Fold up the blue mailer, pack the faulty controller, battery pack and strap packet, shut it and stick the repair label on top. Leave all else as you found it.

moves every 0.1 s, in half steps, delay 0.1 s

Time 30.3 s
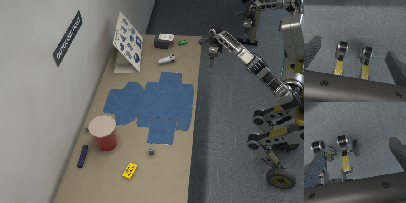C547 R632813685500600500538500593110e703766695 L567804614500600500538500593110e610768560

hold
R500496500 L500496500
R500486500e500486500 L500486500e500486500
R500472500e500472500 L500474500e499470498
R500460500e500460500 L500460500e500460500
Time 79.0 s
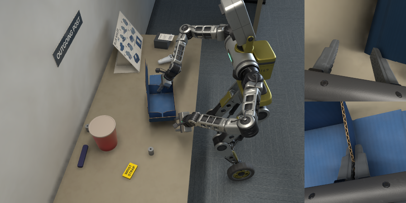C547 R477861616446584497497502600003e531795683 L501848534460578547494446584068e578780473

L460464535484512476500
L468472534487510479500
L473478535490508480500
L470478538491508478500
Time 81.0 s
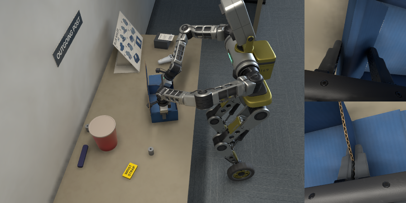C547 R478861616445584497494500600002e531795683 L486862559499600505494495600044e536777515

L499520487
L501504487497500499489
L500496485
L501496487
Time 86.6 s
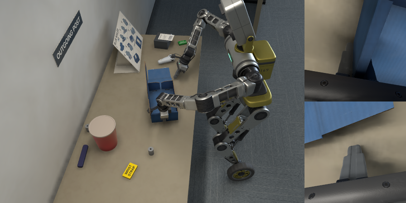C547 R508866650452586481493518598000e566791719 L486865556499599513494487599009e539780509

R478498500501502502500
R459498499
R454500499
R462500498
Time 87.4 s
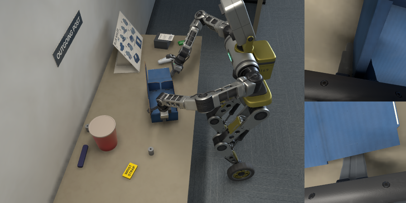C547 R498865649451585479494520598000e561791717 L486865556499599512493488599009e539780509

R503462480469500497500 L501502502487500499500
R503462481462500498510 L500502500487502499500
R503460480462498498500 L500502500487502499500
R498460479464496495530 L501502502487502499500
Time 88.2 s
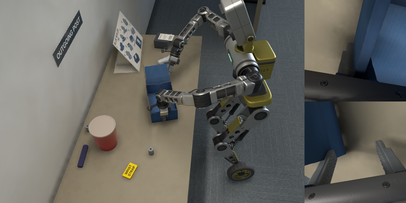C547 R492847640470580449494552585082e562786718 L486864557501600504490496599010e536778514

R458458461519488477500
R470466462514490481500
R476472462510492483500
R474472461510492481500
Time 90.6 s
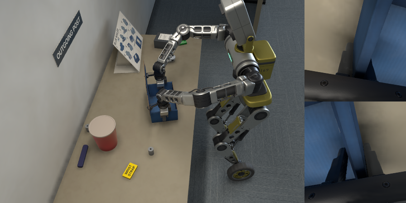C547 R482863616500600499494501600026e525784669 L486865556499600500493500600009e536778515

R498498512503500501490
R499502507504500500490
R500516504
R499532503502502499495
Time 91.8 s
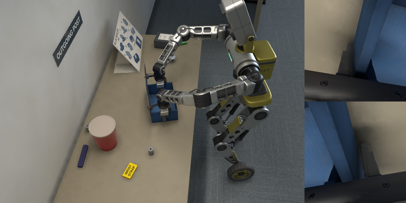C547 R481867617499600502493498600022e525786668 L486865556498600500493500600009e536778515

R503524514517500500500
R503524512515500500500
R504526509512500497500
R504526505506500498506
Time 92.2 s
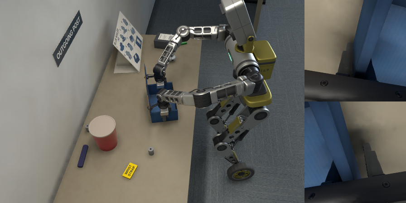C547 R481867619498599511493489599028e524785664 L486865556498600500493500600009e536778515

R504514499497500497500
R504500494490500497500
R504492490486500497500
R504486488485500500500
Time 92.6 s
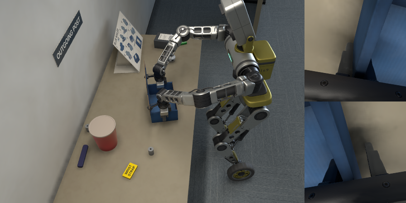C547 R482866618500600504493496600034e525785667 L486865556499600500493500600009e536778515

R500486489489500500500
hold
hold
hold
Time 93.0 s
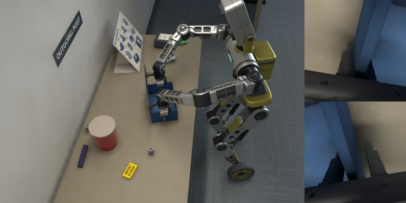C547 R482864617500600501493499600034e525784669 L486865556499600500493500600009e536778515

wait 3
L502504499
hold
hold
R503454501500500500494
R504408500
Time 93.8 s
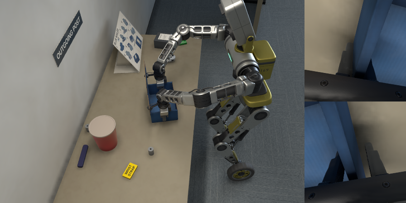C547 R482861617500600501493499600028e525783669 L486865556499600500493500600009e536778515

R504390505499502498500
R506404510499510498500e509444518
R507440523499538498500
R508478538500568500500
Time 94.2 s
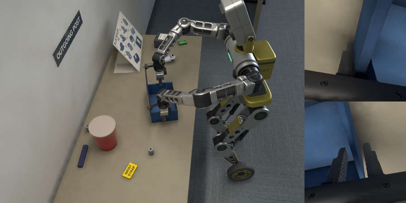C547 R483842619500600500499500600028e527771674 L486865556499600500493500600009e536778515

R510500548500582500500
R509502550500584500540
R509502550500586500540
R509502550500586500523
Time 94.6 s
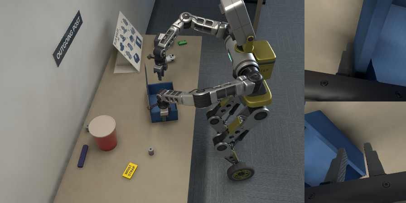C547 R485841629500600500555500583061e531770683 L486865556499600500493500600009e536778515

R511502549500584500500e521488537
R511502549500584500500e523486536
R511502549500584500500
R509502550499586498500 L504500499
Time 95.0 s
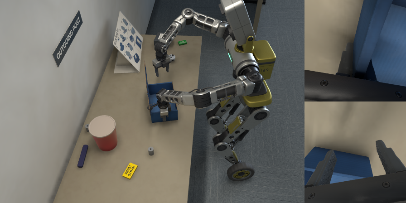C547 R487842639499600500594501535069e536768691 L486865556499600500493500600009e536778515

R509502550500586500500 L513480495
R511502549500584500500 L523458489e513462478
R511502549500584500500 L538448483
R511502549500584500500 L545456478501500502500
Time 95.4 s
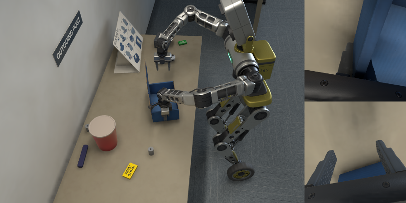C547 R489842650499600500597500474069e541768699 L489859554500600499494500600009e539772510

R511500549502584499500e526492526 L532476483
R510500548502580499500e524490523
R506502530500550500500
R502502510500518500500
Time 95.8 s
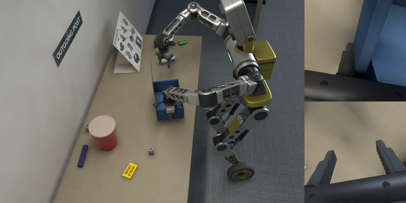C547 R492842660499600500566501425069e546767704 L495855551499600499494501600009e542769506

hold
hold
R500500500500500500500
hold
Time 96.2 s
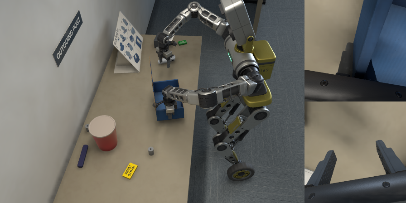C547 R492842660500600500564501423069e546767704 L495855552499600499494501600009e542769506

L500498500
hold
hold
L498498501
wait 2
B502500496
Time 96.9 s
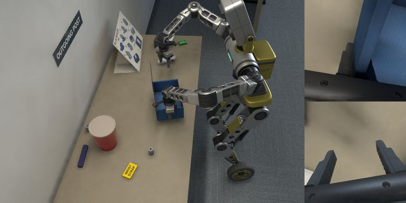C547 R492842660500600500564501423069e546767704 L495855552499600499494501600009e542769506

B509500483
B520499465
R497502503 B530499449
L497502503 B536498439
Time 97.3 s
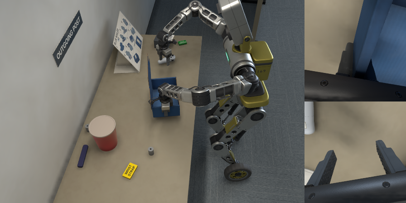C547 R491842671499600500557501418069e548767709 L484855562499600500503500600009e526769513

R501500502 L499500503 B537498435
B535498438
B530498447
B522499461
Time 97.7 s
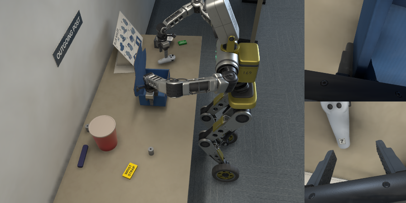C547 R491842693500600500541500409069e555767720 L464855587499600499520501598009e497769531

R499500498 L502498499503500501500 B512500479
hold
R500498496 L500498496
hold
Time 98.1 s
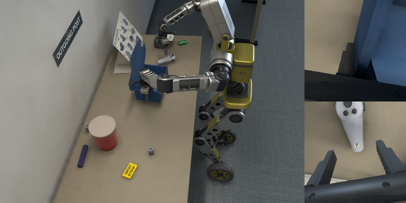C547 R491842697500600500538500407069e556767721 L461855592499600500524500597009e492769534

L500500500
hold
hold
R516542507500502500500 L500526500
R527586513500504500500 L498550501
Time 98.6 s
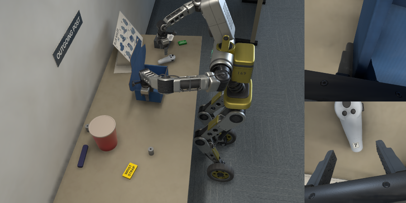C547 R491843696499600500538501407069e556768722 L461855592499600500524500597009e492770534

R527610513500504500500e504556511 L500552500
R516602507 L500534500
R510570503500502500500 L500518500
R503532501
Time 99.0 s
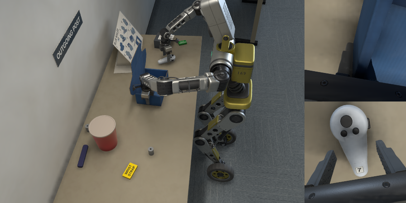C547 R496865699500600501535501407069e556778723 L461865592499600500524500597009e491775536

R500510500
hold
hold
hold
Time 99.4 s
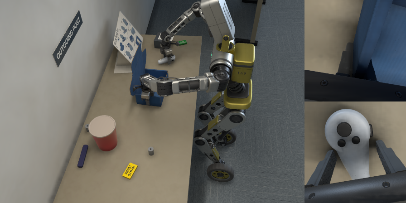C547 R496867699500600501535501406069e555778723 L461865592499600501524500597009e491775536

R498498501500500500473
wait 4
R500500500500500500494
hold
hold
R499454498
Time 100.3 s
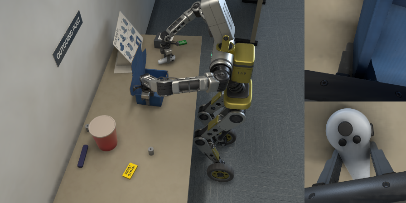C547 R496867699500600501535501406046e555778723 L461865592499600501524500597009e491775536

R499412492500496500500
R493406477500474500500
R492430462500448500500
R485448446500430500500
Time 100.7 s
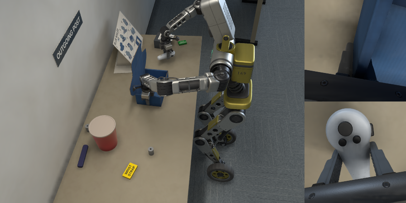C547 R495852696500600500547501412046e557772723 L461865592499600501524500597009e491775536

R484458438500422500500
R482462434500418500500e462478474
R482464434500416500500
R482468434502416499500
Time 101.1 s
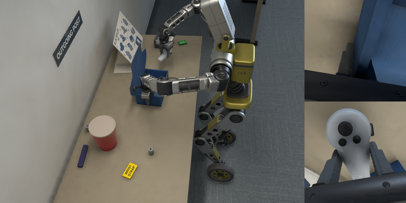C547 R492843683499600500587501451046e550768718 L461865592499600501524500597009e491775536

R482472432499416498500
R482476432499416498500
R482480432500416500500
R480486428500416500500e458492461
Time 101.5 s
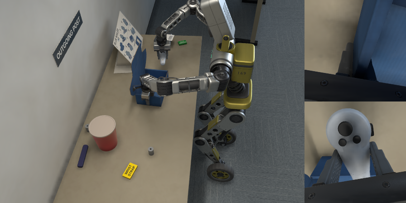C547 R488837668500600501599500511046e542767712 L461865592499600501524500597009e491775536

R479492425500416500500e456494455
R479496425500418500500e455502453
R481502426500418500500e457508452
R479504426500416500500e458508448
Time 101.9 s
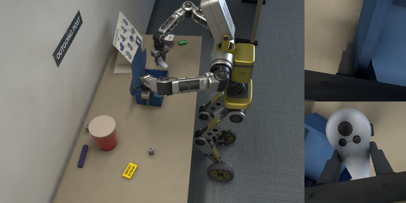C547 R484835652500600501575500566046e532767701 L461865592499600501524500597009e491775536

R476508430500418500500
R463516446500434500500
R454524467500454500500
R466516485498474501500
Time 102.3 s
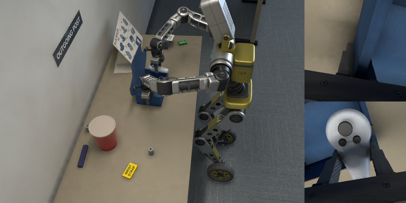C547 R478838639500600501531499595046e524771690 L461865592499600501524500597009e491774536

hold
R498500501
hold
R498506501
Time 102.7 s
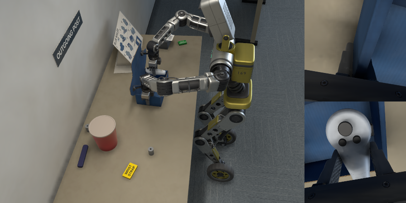C547 R475840638500600500523500597046e524772689 L461865592499600501524500597009e491775536

R488542503
R476582505
R478606504
R486602503
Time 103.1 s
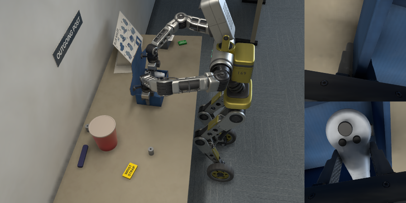C547 R471855639500600500524500597046e522780686 L461865592499600501524500597009e491774536

R491576504
R488544503
R490518502
R494506502501500502510
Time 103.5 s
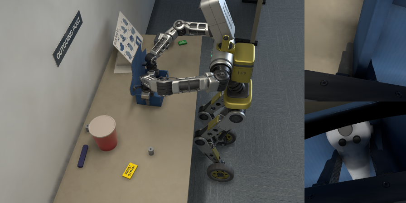C547 R469866639500600500524500597046e521787684 L461865592499600501524500597009e491775536

hold
R500500500
hold
hold
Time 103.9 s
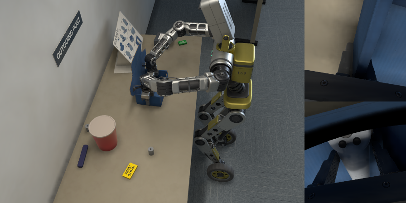C547 R469866639499600500524500597056e521787684 L461865592499600501524500597009e491774536

hold
R508454499 L500502500500502500519
R518408497 L500494500
R525390497e513430527 L504456499499500498500
R533404502499506498500e517434528 L504414500
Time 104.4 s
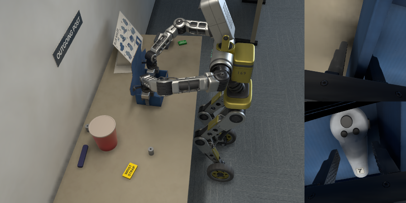C547 R471854639499600500524500597056e522778688 L461864592499600500524500597028e491773535

R539434532499526498500e529454546 L506396498
R542466567499550498500 L504402490500496500500
R543492593500566500500 L494438457498486501500
R544500601500570500505 L484476422497474503500e523480444
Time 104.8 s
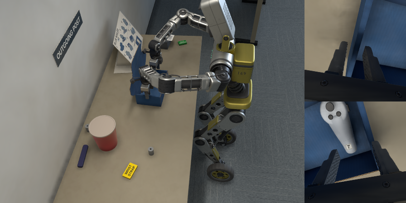C547 R479842648499600500547500588056e531771701 L462843590499600500522500598028e495763529

R544504601499570498500 L477500399496466506500
R545504603499572498500 L476504396497464508540e527514427
R544504605500572500500 L477506393496464506540
R543504603502572499500 L477508393496466506532e532526429
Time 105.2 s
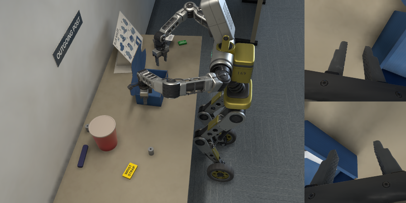C547 R489842670499600500585501553061e546771716 L457842569495600497497503600055e501764514

R545504603502572499500 L477506393497466508500e534526435
R545504603500570500500 L477506393497464508500
R546504604500570500500 L477504393496464506500
R544504605500572500500e576506530 L476504396496466506500
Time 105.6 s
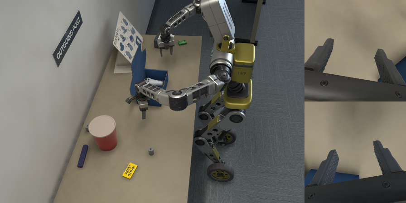C547 R499843695499600500600501496061e563773726 L452844544491599493468504595072e508769501

R543504603500572500500 L475506394497466508500e533524459
R543504601500570500500 L475506394497464508500
R545504603499570498500 L477504393496464506500
R546504604499572498500 L477504395496466506500
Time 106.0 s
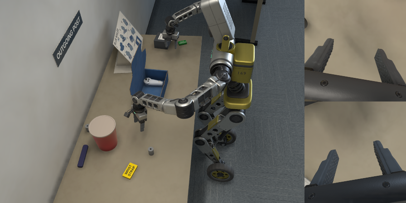C547 R509844717499600500584500446061e578775730 L447845521489599488445504583072e515773494

R543502603502572499500 L477504393497466508500
R543502603502570499500 L477506393497464508500
R544506601500570500500 L477504395497464508500
R542514595500568500500 L477504395497466508500
